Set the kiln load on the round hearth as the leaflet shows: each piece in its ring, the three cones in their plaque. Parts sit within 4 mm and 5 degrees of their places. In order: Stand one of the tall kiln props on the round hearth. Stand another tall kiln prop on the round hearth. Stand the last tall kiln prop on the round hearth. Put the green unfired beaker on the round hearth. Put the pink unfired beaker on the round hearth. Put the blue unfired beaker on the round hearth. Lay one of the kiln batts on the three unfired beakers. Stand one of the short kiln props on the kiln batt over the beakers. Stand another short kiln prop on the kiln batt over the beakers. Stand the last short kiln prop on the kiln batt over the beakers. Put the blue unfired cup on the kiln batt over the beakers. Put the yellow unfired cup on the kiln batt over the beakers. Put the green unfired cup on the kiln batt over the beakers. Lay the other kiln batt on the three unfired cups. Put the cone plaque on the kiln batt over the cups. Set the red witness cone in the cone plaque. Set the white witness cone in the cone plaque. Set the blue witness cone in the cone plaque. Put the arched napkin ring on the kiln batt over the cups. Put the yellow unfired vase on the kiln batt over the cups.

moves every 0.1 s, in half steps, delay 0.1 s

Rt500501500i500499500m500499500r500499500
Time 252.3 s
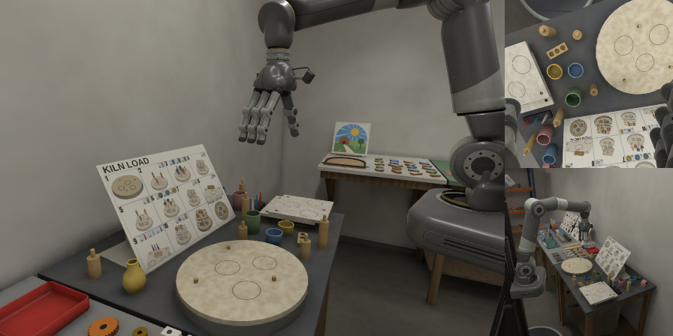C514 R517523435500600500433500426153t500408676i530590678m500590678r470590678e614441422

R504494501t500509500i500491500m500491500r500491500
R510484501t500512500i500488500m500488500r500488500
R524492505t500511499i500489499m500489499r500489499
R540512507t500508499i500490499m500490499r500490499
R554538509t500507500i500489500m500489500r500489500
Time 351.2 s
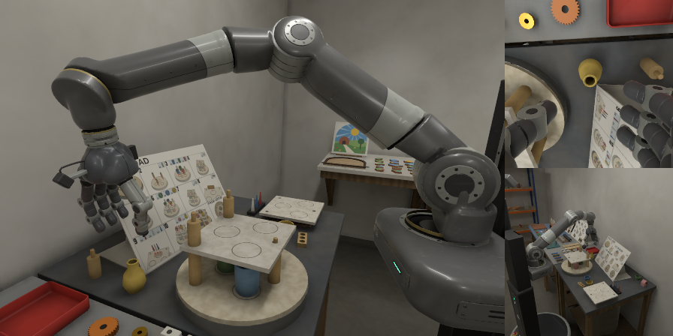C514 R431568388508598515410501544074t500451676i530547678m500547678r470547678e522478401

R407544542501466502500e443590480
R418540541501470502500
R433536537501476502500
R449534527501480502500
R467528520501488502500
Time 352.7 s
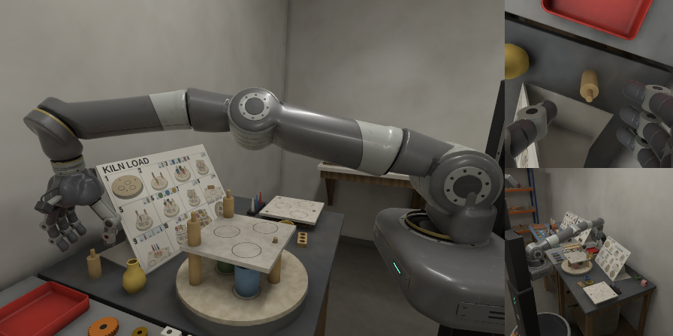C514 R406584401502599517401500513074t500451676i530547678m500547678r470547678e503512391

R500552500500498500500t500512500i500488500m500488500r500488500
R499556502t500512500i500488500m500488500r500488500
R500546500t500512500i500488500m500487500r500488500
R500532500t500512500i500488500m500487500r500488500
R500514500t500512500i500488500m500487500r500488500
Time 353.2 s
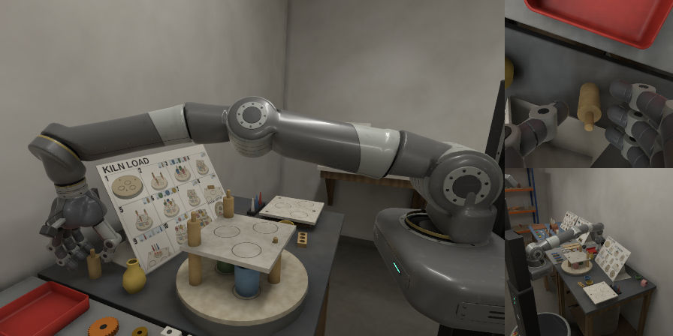C514 R406597401503598517401500512041t500466676i530530678m500530678r470530678e502516393

Rt500512500i500489500m500494500r500489500
Rt500505500i500495500m500494500r500495500
Rt500501500i500500499m500498499r500500499
Rt500502498i500500499m500495498r500501499
Rt500506497i500499499m500494497r500499499
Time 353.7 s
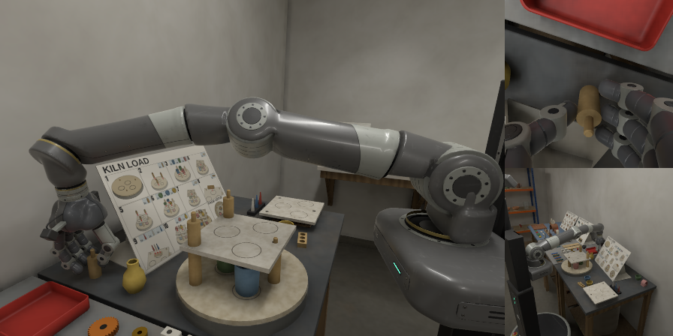C514 R406598401502599517401500513025t500475676i530520678m500523679r470520678e502516393

Rt500508497i500497499m500494498r500497499
hold
R500498500m500493498r500498500
R500484500m500492498
R502466499i500499500
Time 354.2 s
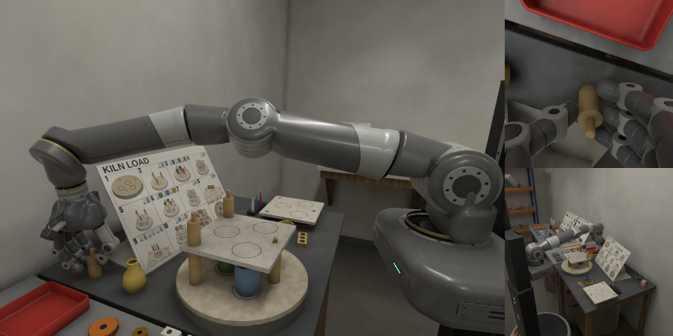C514 R406598401502599517401500513023t500477675i530518677m500523679r470518677e502516393

R512442495502502501500m500491498
R526426491500504500500e524432519
R544420483500508500500e536414533
R560426477500510500500e545404531
R574432473500512500500e555400528
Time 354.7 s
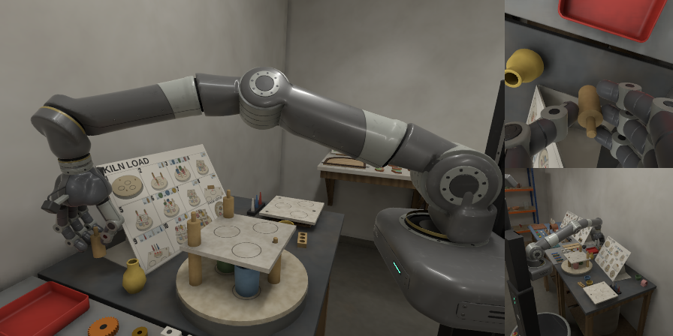C514 R413580398502598518401499517023t500477675i530517677m500523679r470517677e507502397

R587434470498516499500e563400526
R597436473498518499500e571404522
R603440481499518498500e576410517
R605444490499520498500e579418514
R606448501501524498500e586422512
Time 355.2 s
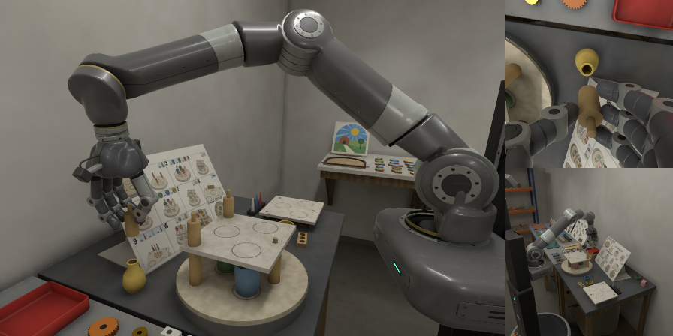C514 R438563392503598517405498531023t500477675i530517677m500523679r470517677e526474404

R608454514500526500500
R610460523498528499500
R611466525499530498500
R613474519499530498500i500499500m500490497r500499500
R614486507501530498500e598448463
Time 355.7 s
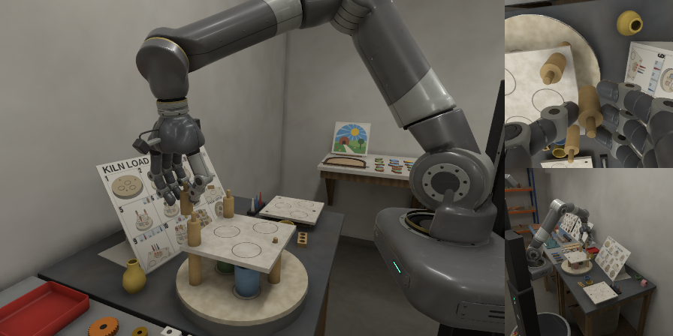C514 R469552396506598516416496555023t500477675i530517677m500523679r470517677e553453404

R618494496500528500500e596454446
R613500484500524500500
R605504473501520498500
R597508467499518498500
R586514466499518498500
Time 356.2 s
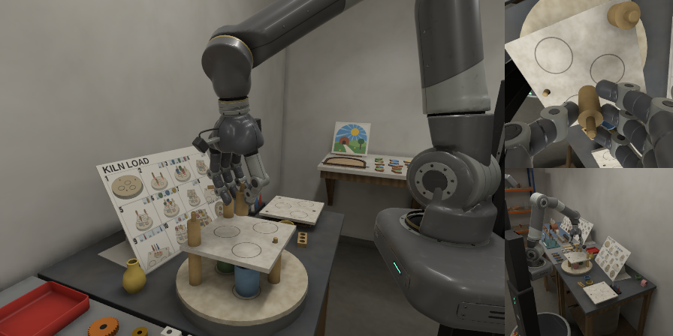C514 R500552393509598516431495572023t500477675i530516677m500523679r470516677e579440385

R575518469500516500500
R557522474500510500500
R536524481499506498500
R515524492499504498500
R502520499
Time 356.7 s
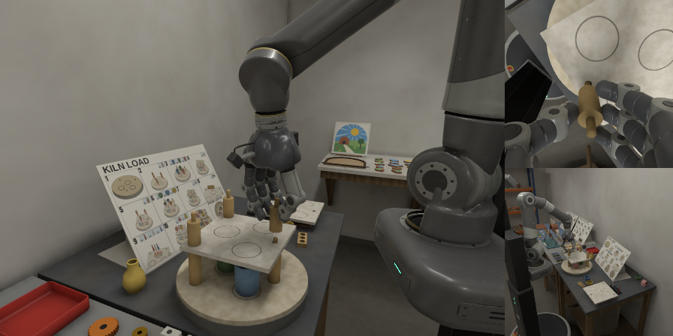C514 R516558386511598515439495579023t500477675i530516677m500523679r470516677e592439366

hold
hold
hold
R500502500
R500504500502500501500
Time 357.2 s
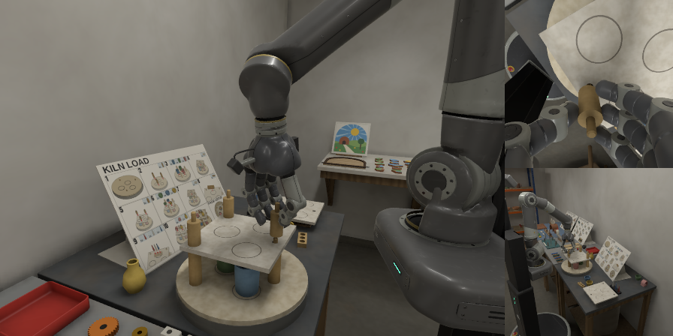C514 R516560386511598514439495579023t500477675i530516677m500523679r470516677e591439368

R500506500504500501500t500505499m500489496
R500508500
R500508500
R500508500
R500508500
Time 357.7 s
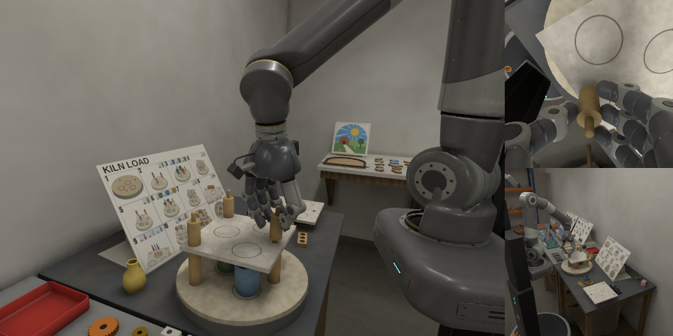C514 R516562386511598516439494579023t500476676i530516677m500522679r470516677e590439369

R500508500
R500508500
R500508500
R500506500
hold
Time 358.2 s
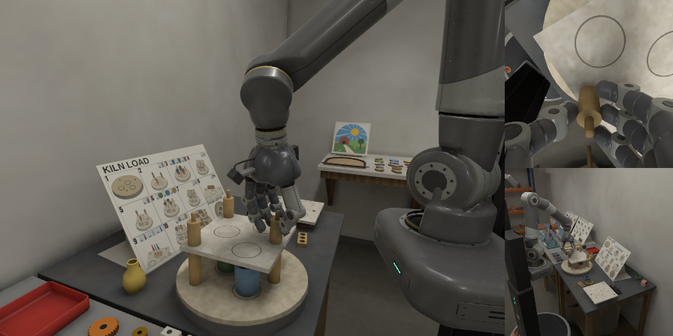C514 R516564386511598516439494579023t500476676i530516677m500522679r470516677e588439371

hold
R500500500499498502500t500505499m500492498
Rt500502499m500497499
R500500500500500500500t500499500i500501500m500501500r500501500
R499500502500504500500t500498500i500502500m500502500r500502500
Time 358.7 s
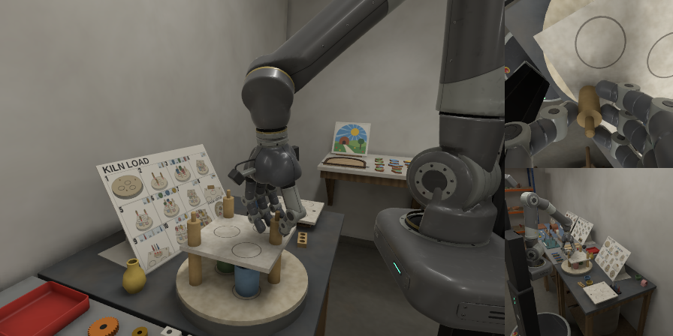C514 R516564385510598516439493579024t500476676i530516677m500523679r470516677e589439371

R499500502500502500500t500496500i500504500m500503500r500504500
R500496500t500495500i500505500m500504500r500505500
R501482498t500489500i500514501m500510499r500514501
R500466500t500482500i500520501m500517499r500520501
R502448501t500476500i500522502m500521500r500526501
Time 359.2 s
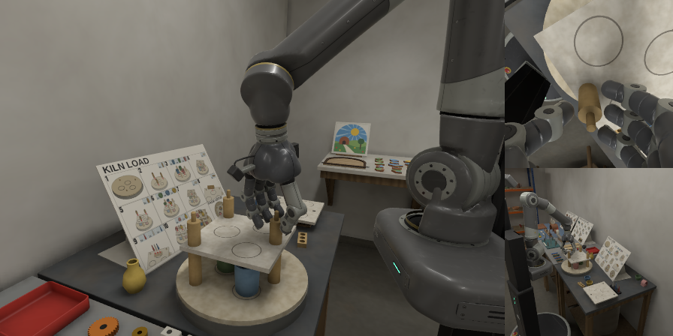C514 R516562386510598516440494579039t500468676i530525677m500530678r470526678e590439370

R501436502500498500500t500472500i500525501m500525500r500529500e532504447
R502446515498494499500i500524500m500520500r500522500e525506457
R502468536496492501500
R504500568495486503500
R507524593493480502500t500498500r500502500
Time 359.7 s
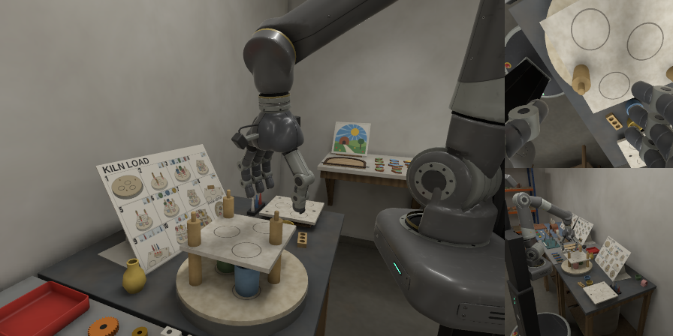C514 R516549391508599514435494576097t500439676i530558678m500559678r470558678e597440358

R510546605493480502500i500501500
R509558608493480504500r500501500
R510566607493480504500
R510570605495482505500
R507576602495482505500
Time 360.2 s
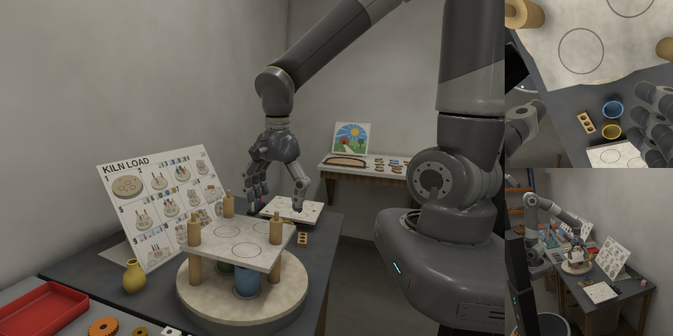C514 R518564420503600507422498562099t500438676i530560678m500560678r470559678e589438375

R507578595495482503500
R507578585495484503500e472524608
R505574572497484503500e478530602
R505566555497486503500
R502556538499490502500
